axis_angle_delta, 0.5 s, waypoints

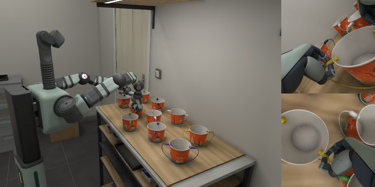R 575 -119 85, -28 60 -75, 39 -64 -66, 1, tips 17 28 91, 16 46 92, 5 38 53, -9 37 47. L 694 -42 85, 6 -38 -92, -65 69 -33, 0, tips 15 -29 90, 16 -47 91, 5 -37 54, -8 -34 48. Base. Camera -340 -1141 677, 66 68 -32, 73 -69 2

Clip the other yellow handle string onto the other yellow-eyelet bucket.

right position: 0.4 0.1 -0.1; rotation: -0.82 -0.57 -0.01 9.2; gripper: 0.0; thumb: 0.2 1.6 -0.9; index: 0.4 -1.6 -1.1; middle: 0.0 0.0 0.0; ring: 0.0 0.0 0.0
left position: -0.2 -0.1 -0.1; rotation: 0.81 0.58 -0.08 9.3; gripper: 0.0; thumb: 0.2 -1.4 -0.8; index: 0.3 1.3 -0.9; middle: 0.0 0.0 0.0; ring: 0.0 -0.1 -0.1
base: 0.0 0.0 0.0
